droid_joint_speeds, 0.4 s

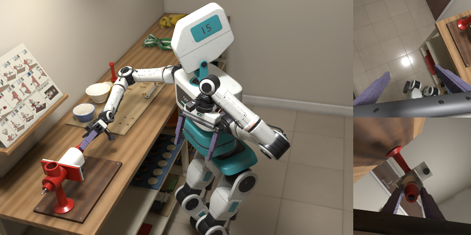R joints 79 50 -95 99 -73 -14 -163, 646 -71 174, 72 70 0, -51 52 69, 48. L joints 165 75 -108 119 -57 115 -101, 297 345 323, 30 0 -95, 48 -86 15, 128. Torso joints 323. Base. Camera 809 1389 1264, -33 -76 -56, -89 44 -7

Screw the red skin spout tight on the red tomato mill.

[-0.03, 0.00, 0.04, -0.01, -0.08, 0.03, 0.07, 0.94, 0.00, 0.00, 0.00, 0.00, 0.00, 0.00, 0.00, 0.00, 0.000, 0.000, 0.000, 0.000]
